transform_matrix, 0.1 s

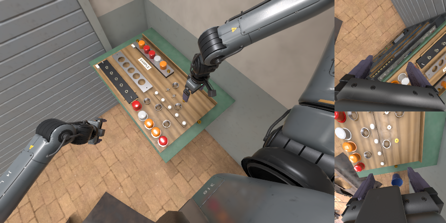R 363 -337 298, 0 0 -100, 0 -100 0, 94. L 546 138 189, 30 -7 -95, 61 -75 25, 94. Base. Head -40 69. Camera 203 -36 854, 28 -23 -93, -64 -77 0
right matrix: 1.000 0.000 0.000 0.363 0.000 -1.000 0.000 -0.337 0.000 0.000 -1.000 0.298; gripper: 0.094
left matrix: 0.733 0.610 0.300 0.546 0.655 -0.752 -0.071 0.138 0.183 0.248 -0.951 0.189; gripper: 0.094
base: 0.000 0.000 0.000
head: -0.695 1.200

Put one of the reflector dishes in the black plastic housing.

right matrix: 1.000 0.000 0.000 0.363 0.000 -1.000 0.000 -0.336 0.000 0.000 -1.000 0.298
left matrix: 0.883 0.419 0.213 0.495 0.439 -0.897 -0.055 0.150 0.168 0.142 -0.975 0.169
